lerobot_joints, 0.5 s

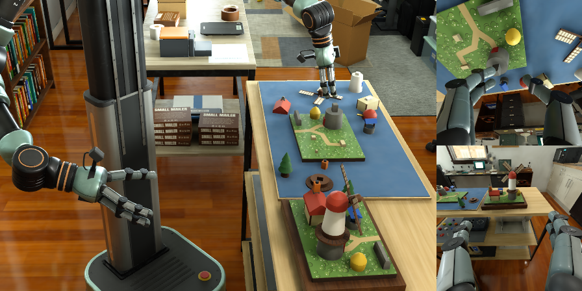R joints -17 40 82 129 -50 -18, 461 -327 190, 65 70 -29, 74 -67 3, 126, tips 0 -75 146, 12 74 147, -12 74 147. L joints -22 46 110 30 -71 -43, 374 448 134, 23 15 -96, -51 86 1, 46, tips 0 32 146, 12 -31 146, -12 -31 147. Torso joints 945. Base. Camera 1186 -832 862, -60 59 -53, 70 72 0
{"right_j1.pos": -16.6, "right_j2.pos": 40.1, "right_j3.pos": 82.1, "right_j4.pos": 128.5, "right_j5.pos": -49.7, "right_j6.pos": -17.6, "right_grip.pos": 100, "right_thumb_x.pos": 0.0, "right_thumb_y.pos": -74.9, "right_thumb_z.pos": 145.6, "right_index_x.pos": 11.5, "right_index_y.pos": 73.6, "right_index_z.pos": 146.7, "right_middle_x.pos": -11.5, "right_middle_y.pos": 73.6, "right_middle_z.pos": 146.7, "left_j1.pos": -22.2, "left_j2.pos": 46.0, "left_j3.pos": 109.5, "left_j4.pos": 29.9, "left_j5.pos": -71.1, "left_j6.pos": -42.8, "left_grip.pos": 37, "left_thumb_x.pos": 0.0, "left_thumb_y.pos": 32.0, "left_thumb_z.pos": 145.6, "left_index_x.pos": 11.5, "left_index_y.pos": -31.0, "left_index_z.pos": 146.5, "left_middle_x.pos": -11.5, "left_middle_y.pos": -31.3, "left_middle_z.pos": 147.1, "t1.pos": 944.9, "forward.pos": 0.0, "left.pos": 0.0, "turn_left.pos": 0.0}

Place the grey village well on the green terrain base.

{"right_j1.pos": -16.6, "right_j2.pos": 40.1, "right_j3.pos": 81.9, "right_j4.pos": 128.5, "right_j5.pos": -49.7, "right_j6.pos": -17.6, "right_grip.pos": 100, "right_thumb_x.pos": 0.0, "right_thumb_y.pos": -74.9, "right_thumb_z.pos": 145.6, "right_index_x.pos": 11.5, "right_index_y.pos": 73.6, "right_index_z.pos": 146.8, "right_middle_x.pos": -11.5, "right_middle_y.pos": 73.6, "right_middle_z.pos": 146.8, "left_j1.pos": -4.7, "left_j2.pos": 36.6, "left_j3.pos": 94.1, "left_j4.pos": 24.5, "left_j5.pos": -75.1, "left_j6.pos": -35.9, "left_grip.pos": 37, "left_thumb_x.pos": 0.0, "left_thumb_y.pos": 31.6, "left_thumb_z.pos": 145.5, "left_index_x.pos": 11.5, "left_index_y.pos": -31.1, "left_index_z.pos": 146.4, "left_middle_x.pos": -11.5, "left_middle_y.pos": -31.4, "left_middle_z.pos": 147.0, "t1.pos": 944.9, "forward.pos": 0.1, "left.pos": 0.0, "turn_left.pos": 0.0}
